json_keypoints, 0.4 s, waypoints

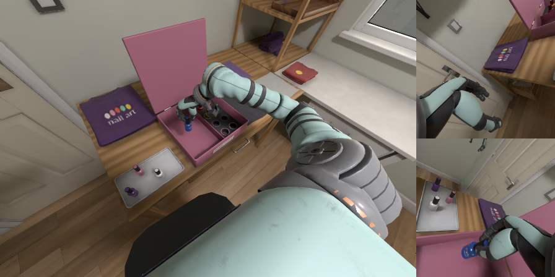R 433 -173 180, 0 0 -100, 67 75 0, 9, tips 13 28 104, 17 50 105, 3 50 105. L 439 361 243, 0 0 -100, -97 26 0, 46, tips 13 -9 105, 17 -69 106, 4 -68 106. Base. Head -32 52. Camera 111 -39 590, 43 -32 -84, -52 -85 6
{"right": {"points": [432.5, -173.2, 300.4, 423.0, -183.6, 180.4, 442.6, -161.7, 180.5], "thumb": [13.4, 28.2, 104.3], "index": [17.1, 50.2, 104.8], "middle": [2.6, 50.2, 105.4]}, "left": {"points": [439.0, 361.2, 363.2, 406.4, 370.0, 243.3, 470.6, 352.6, 243.0], "thumb": [13.0, -9.5, 104.7], "index": [17.5, -68.7, 105.6], "middle": [3.6, -68.4, 105.5]}, "base": [0.0, 0.0, 0.000], "head": [-0.555, 0.910]}

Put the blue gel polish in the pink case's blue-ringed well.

{"right": {"points": [453.1, -326.0, 282.4, 446.6, -333.5, 162.4, 459.9, -318.6, 162.4], "thumb": [13.4, 43.8, 98.9], "index": [17.0, 42.8, 102.2], "middle": [4.1, 42.3, 101.5]}, "left": {"points": [438.9, 361.0, 363.2, 406.7, 369.7, 243.3, 470.2, 352.5, 243.1], "thumb": [12.3, -9.8, 104.6], "index": [17.2, -68.3, 105.7], "middle": [3.7, -68.5, 105.5]}}
